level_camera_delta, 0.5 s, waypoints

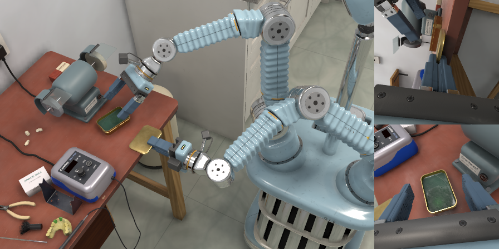R -289 961 849, -72 55 -43, -51 0 86, 84. L -181 1023 749, -86 0 51, 0 100 0, 4. Camera 1028, -6 78 62, 100 8 0

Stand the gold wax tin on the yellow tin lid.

R485530488500483500500 L499500500500500500536
